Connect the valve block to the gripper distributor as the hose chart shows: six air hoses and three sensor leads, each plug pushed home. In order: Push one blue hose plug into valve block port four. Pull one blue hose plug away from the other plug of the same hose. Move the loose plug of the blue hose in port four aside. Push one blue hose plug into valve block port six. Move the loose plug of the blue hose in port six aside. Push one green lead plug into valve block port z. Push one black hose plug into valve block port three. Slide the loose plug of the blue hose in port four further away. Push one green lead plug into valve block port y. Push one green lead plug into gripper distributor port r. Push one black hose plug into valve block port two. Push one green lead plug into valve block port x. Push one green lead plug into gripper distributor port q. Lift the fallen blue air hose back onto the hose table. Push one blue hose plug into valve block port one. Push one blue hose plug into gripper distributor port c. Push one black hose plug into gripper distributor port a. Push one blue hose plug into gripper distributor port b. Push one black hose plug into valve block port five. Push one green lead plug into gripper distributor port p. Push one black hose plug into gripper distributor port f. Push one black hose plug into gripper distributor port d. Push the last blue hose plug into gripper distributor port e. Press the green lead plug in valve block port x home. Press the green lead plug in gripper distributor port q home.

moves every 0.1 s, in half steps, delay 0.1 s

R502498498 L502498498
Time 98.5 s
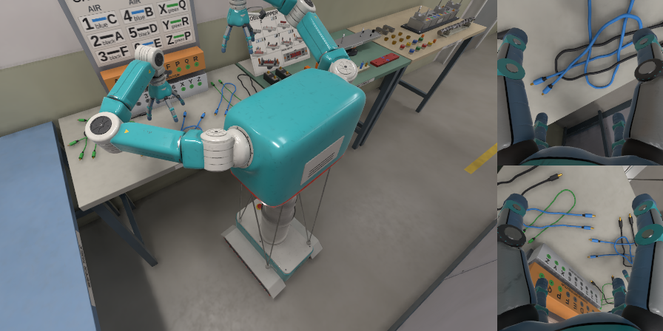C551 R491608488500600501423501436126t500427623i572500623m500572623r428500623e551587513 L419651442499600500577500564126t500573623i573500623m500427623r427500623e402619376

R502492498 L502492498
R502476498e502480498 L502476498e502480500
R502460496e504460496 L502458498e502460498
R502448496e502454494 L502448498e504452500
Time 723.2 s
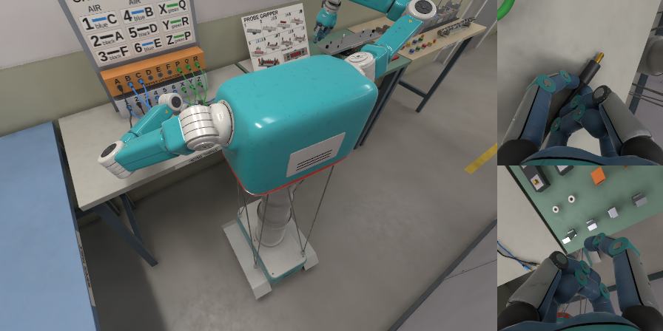C551 R578620528485598514571521433000t500518595i515500623m500484567r485500623e648581483 L454685444550586509585450515000t500482595i510500622m500516567r493500622e399645373

Li487500493
Lr512500493
hold
hold
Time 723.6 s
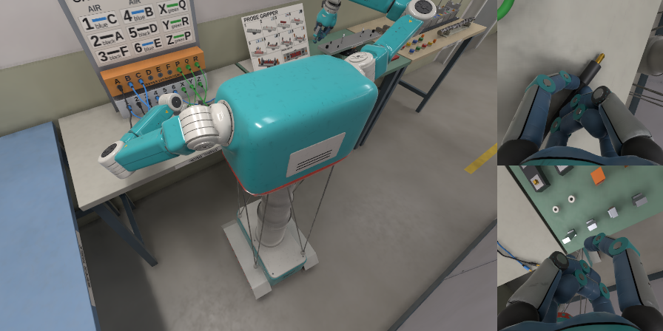C551 R578620528485598514571521433000t500518595i515500623m500484567r485500623e648581483 L454685444550586509585450515000t500482595i510500621m500516567r493500621e400645373

hold
hold
hold
L502494498
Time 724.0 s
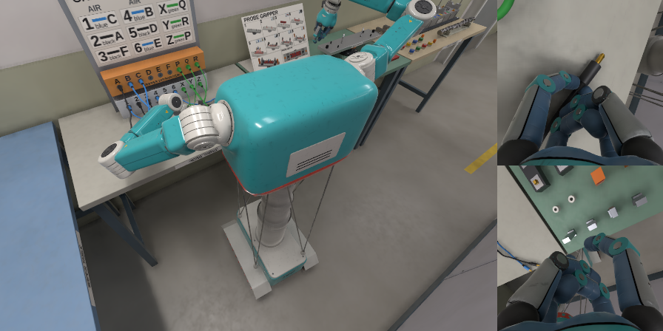C551 R578620528485598514571521433000t500518595i515500623m500484567r485500623e648581483 L454685444550586509585450515000t500482595i510500621m500516567r493500621e400645373

L506486502
L527480512500498500500
L550478522500494500500
L567478531500490500500i486500492
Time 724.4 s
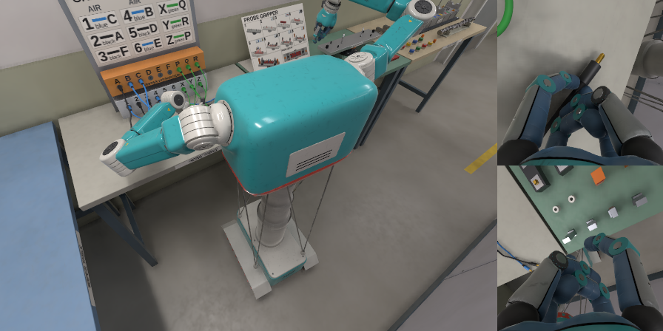C551 R578620528485598514571521433000t500518595i515500623m500484566r485500623e648581483 L459682447549586510585450517000t500482595i510500622m500516567r493500622e401646378

L573480536500488500500
L571472541500484498500
L561458541502478498500
L537440541502470498500e520502551
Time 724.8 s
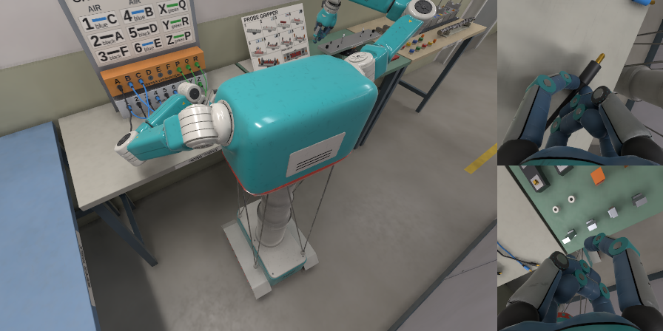C551 R578620528485598514571521433000t500518595i515500623m500484567r485500623e648581483 L474676456549586516581449527000t500482595i510500622m500516567r493500622e406649392

L511428537502464498500
L489422533502460496500
L474420528502458496500
L462424525502456498500
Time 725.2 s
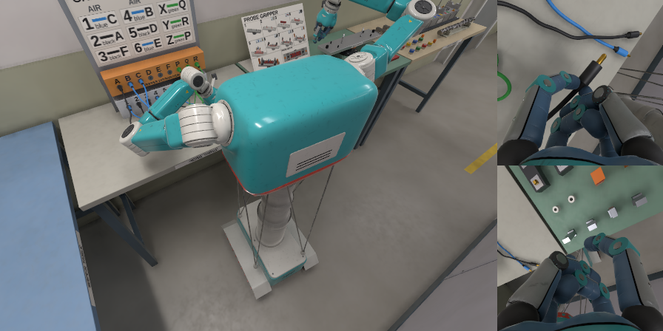C551 R578620528485598514571521433000t500518595i515500623m500484567r485500623e648581483 L474662463545585529571447546000t500482595i510500622m500516566r493500622e407647398

L456430522502454498500
L449440518500450498500
L445448516500450500500
L443452514500450500500
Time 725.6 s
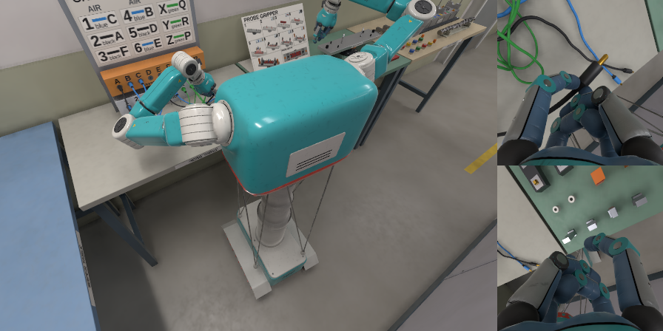C551 R578620528485598514571521433000t500518595i515500623m500484567r485500623e648581483 L461647469530584546546445570000t500482595i510500622m500516567r493500622e402638399

L441456513500450500500
L443460512502450500500
L445464514502450500500
L447470516500450502500
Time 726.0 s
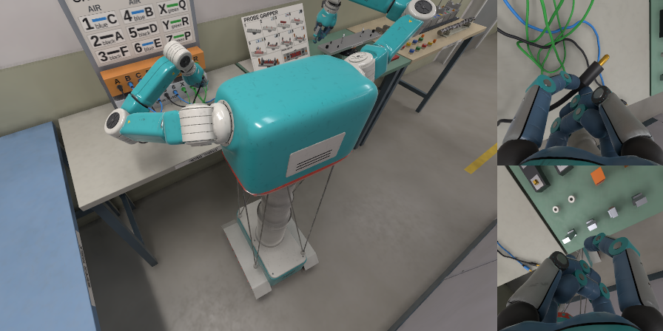C551 R578620528485598514571521433000t500518595i515500623m500484567r485500623e648581483 L448638472511583555516444581000t500482595i510500622m500516567r493500622e400632399

L449480518500450502500e503488516
L454490522502450500500e501488512
L456498523502450500500e495472510
L456506525500450502500e495470512
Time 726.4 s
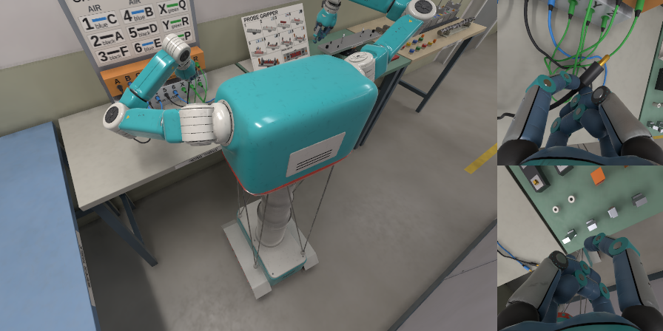C551 R578620528485598514571521433000t500518595i515500623m500484566r485500623e648581483 L438636476493582556489443582000t500482595i510500622m500516567r493500622e400630401

L456514527500452502500e499470516
L454526534500456500500e505486518
L453536540498460500500
L461544541496476498500
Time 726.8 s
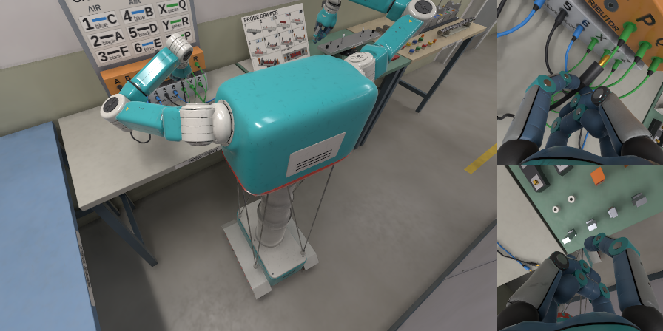C551 R578620528485598514571521433000t500518595i515500623m500484567r485500623e648581483 L427641483473583550461444573000t500482595i510500622m500516567r493500622e399624404

L469546541
L478534530
L487516517500500500500
L497504508
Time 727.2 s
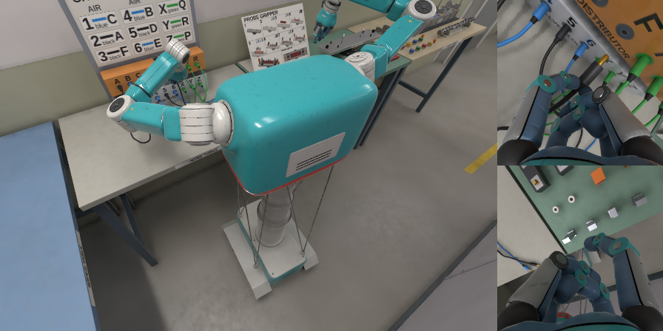C551 R578620528485598514571521433000t500518595i515500623m500484567r485500623e648581483 L421650491471584546456445571000t500482595i510500622m500516567r493500622e402627407

L500498502
hold
hold
hold
